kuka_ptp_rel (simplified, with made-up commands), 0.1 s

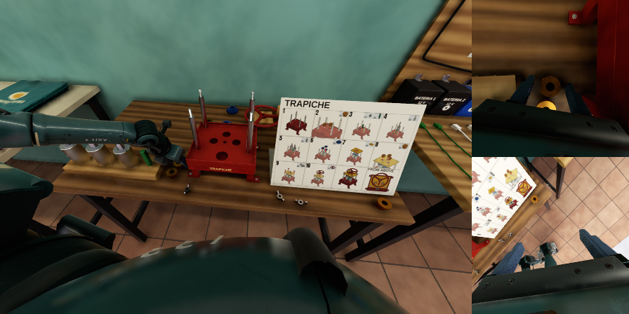R joints 145 80 -112 128 -76 105 -113, 333 -342 345, 23 -8 -97, -34 -94 0, 110. L joints 88 75 -118 108 -117 46 -135, 444 384 30, 35 0 -94, -1 -100 0, 62. Torso joints 327. Base. Head 19 47. Camera 104 26 534, 64 23 -74, 33 -94 0

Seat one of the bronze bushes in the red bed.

L: GRIP(25.7)
